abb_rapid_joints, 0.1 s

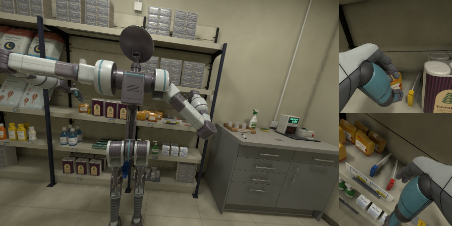R joints -18 41 61 136 76 -90 5, 334 -521 156, -5 14 -99, 100 1 -4, 119, tips 21 -14 152, 30 130 154, 6 130 155. L joints 94 105 -93 113 104 -14 14, 570 566 177, 37 -42 -83, -93 -22 -30, 29, tips 21 -33 153, 30 -82 155, 6 -83 155. Torso joints 519. Base. Camera -916 -47 403, 95 -24 -20, -22 -97 12
T_ROB_R: MoveAbsJ [-17.9,41.0,61.0,136.2,75.6,-90.4,5.3], vmax, fine, tool0;
T_ROB_R: g_MoveTo 119.0;
T_ROB_R: Set_thumb [21.3,-13.6,151.9];
T_ROB_R: Set_index [29.9,129.6,153.6];
T_ROB_R: Set_middle [5.8,130.3,154.5];
T_ROB_L: MoveAbsJ [93.7,104.9,-92.9,113.5,103.7,-13.6,14.0], vmax, fine, tool0;
T_ROB_L: g_MoveTo 28.7;
T_ROB_L: Set_thumb [21.3,-33.3,152.9];
T_ROB_L: Set_index [29.7,-82.1,154.7];
T_ROB_L: Set_middle [6.0,-82.6,154.6];
Set_torso [519.4];
Set_base [0.0,0.0,0.0];

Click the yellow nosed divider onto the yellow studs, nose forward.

T_ROB_R: MoveAbsJ [-17.9,41.1,60.8,136.1,75.5,-90.3,5.3], vmax, fine, tool0;
T_ROB_R: Set_thumb [21.2,-13.5,151.9];
T_ROB_R: Set_index [30.0,129.5,153.6];
T_ROB_R: Set_middle [5.7,130.2,154.5];
T_ROB_L: MoveAbsJ [89.7,97.4,-85.8,110.9,88.9,-23.8,30.2], vmax, fine, tool0;
T_ROB_L: g_MoveTo 29.0;
T_ROB_L: Set_thumb [21.4,-33.0,152.9];
T_ROB_L: Set_index [29.7,-82.3,154.8];
T_ROB_L: Set_middle [6.0,-82.8,154.6];
Set_base [0.1,0.1,0.0];
